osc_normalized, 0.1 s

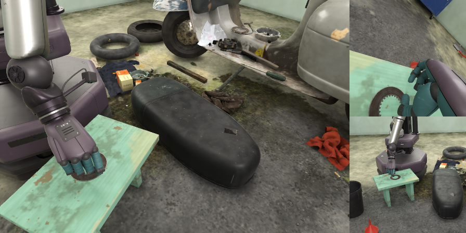R 497 133 283, 2 0 -100, 96 29 2, 15, tips 17 26 106, 18 68 108, 6 44 74, -10 40 66, -22 39 59. Camera 855 157 717, -66 36 -66, 46 89 2

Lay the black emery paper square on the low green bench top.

[0.000, 0.000, 0.000, 0.000, 0.000, 0.000, 0.67, 0.000, 0.000, 0.000, 0.000, 0.000, 0.000, 0.000, 0.000, 0.000, 0.000, 0.000, 0.000, 0.000, 0.000, 0.000]
